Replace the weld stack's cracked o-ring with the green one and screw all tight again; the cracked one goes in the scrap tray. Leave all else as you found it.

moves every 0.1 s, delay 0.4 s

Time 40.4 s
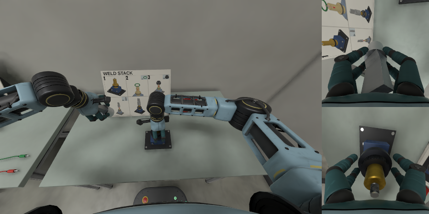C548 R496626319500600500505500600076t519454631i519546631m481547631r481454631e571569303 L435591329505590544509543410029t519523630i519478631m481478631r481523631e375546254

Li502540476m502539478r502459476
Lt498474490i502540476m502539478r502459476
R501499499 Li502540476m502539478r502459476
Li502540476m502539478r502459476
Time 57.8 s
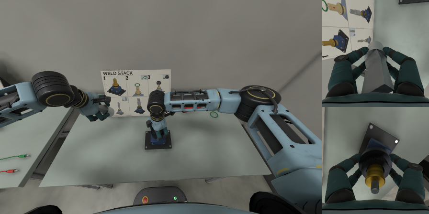C548 R496624319500600500565500424057t520464631i519537631m481537631r481464631e571558305 L435591328505590544509543410029t519523631i519478631m481478630r481523631e375546255

Ri501456483m501457484r501543484 Li501540476m501538478r501459475
Ri501456483m501457484r501543484 Li501540476m501538478r501459475
R501491499i501456483m501457484r501543484 Li501540476m501538479r501459475
R501478499i501456483m501457484r501543484 Li501540476m501538479r501459475
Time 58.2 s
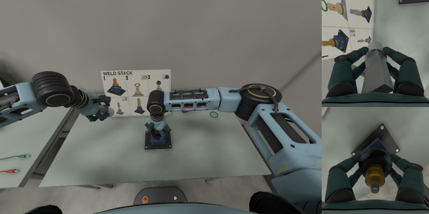C548 R496624319500600500580500440057t520464631i519537631m481537631r481464631e570557305 L435591329505590544509543410029t519523631i519478631m481478630r481523631e375546254

R501465499i501456483m502457484r502543484 Li501540476m501538478r501459475
R502457499i502456483m502457484r502543484 Li501540476m501538478r501459475
R503452499500501500500i502456483m502457484r502543484 Li501540476m501538478r501459475
R506450499500502500500i502456483m502457484r502543484 Li501540476m501538479r501459475
R519462498500511500500i502456483m502457484r502543484 Li501540476m501538479r501459475
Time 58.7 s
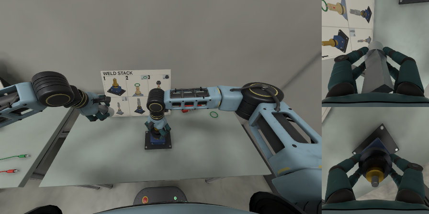C548 R496619319500600500580500440057t520464631i519537631m481537631r481464631e571555305 L435591328505590544509543410029t519523631i519478631m481478631r481523631e375546254

R539486497500524500500i502456483m502457484r502543484e533493491 Li501540476m501538478r501459475
R557511496500536499500i502456483m502457484r502543484e550503484 Li501540476m501538478r501459475
R568527496499542500500i502456483m502457484r502543484e559509477 Li501540476m501538479r501459475
R570536496499543500500i502456483m502457484r502543484e559514471 Li501540476m501538479r501459475
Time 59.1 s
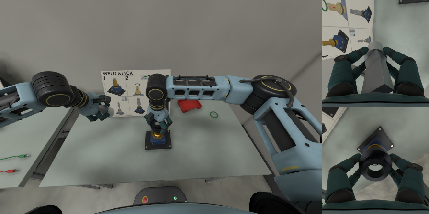C548 R498604319499600500578501437057t520464631i519537631m481537631r481464631e574548305 L435591329505590544509543410029t519523631i519478631m481478631r481523631e375546254

R566540496499541500500i502456483m502457484r502543484e552516469 Li501540476m501538479r501459475
R557545495499536499500i502456483m502457484r502543484e542517471 Li501540476m501538478r501459475
R546549496499529499500i502456483m502457484r502543484 Li501540476m501538478r501459475
R532553496500520499500i502456483m502457484r502543484 Li501540476m501538479r501459475
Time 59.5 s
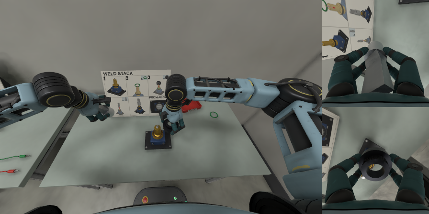C548 R517610318499600501544501410057t520464631i519537631m481537631r481464631e591550298 L435592329505590544509543410029t519523631i519478631m481478631r481523631e375547254

R518555497500511499500i502456483m502457484r502543484 Li501540476m501538479r501459475
R508551498i502456483m502457484r502543484 Li501540476m501538479r501459475
R502542499t499528493i502456483m502457484r502543484 Li501540476m501538478r501459475
R500532499i502456483m502457484r502543484 Li501540476m501538478r501459475
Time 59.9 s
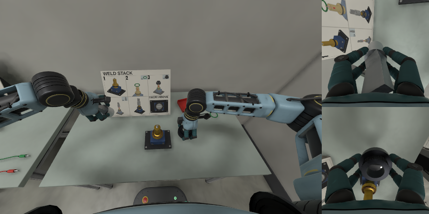C548 R533626317499600500509500400057t520464631i519537631m481537631r481464631e603556289 L435591329505590544509543410029t519523631i519478631m481478631r481523631e374546255

R500524498i502456483m502457484r502543484 Li501540476m501538479r501459475
R500516498i502456483m502457484r502543484 Li501540476m501538479r501459475
Ri502456483m502457484r502543484 Li501540476m501538479r501459475
Ri502456483m502457484r502543484 Li501540476m501538479r501459475
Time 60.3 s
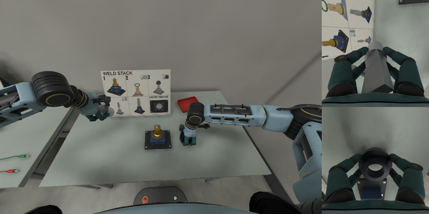C548 R535641317500600499505499400057t519464631i519537631m481537631r481464631e602563289 L435591329504590544509543410029t519523631i519478631m481478630r481523631e375546254

R501500499i502456483m503457484r503543484 Li501540476m501538479r501459475
Ri503456483m503457484r503543484 Li501540476m501538479r501459475
Ri503456483m503457484r503543484 Li501540476m501538479r501459475
R500500499t499521496i502465490m502467491r502533491 Li501540476m501538479r501459475
